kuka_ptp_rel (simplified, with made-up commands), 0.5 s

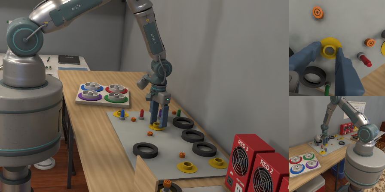R joints -2 52 103 3 25 -24, 575 43 27, 0 0 -100, -40 92 0, 45. Torso joints 269. Base. Camera 40 -1373 676, 30 89 -33, 95 -28 11

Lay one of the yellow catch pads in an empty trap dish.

PTP_REL {A1 -0.08, A2 0.27, A3 -0.11, A4 -0.13, A5 -0.16, A6 0.20}
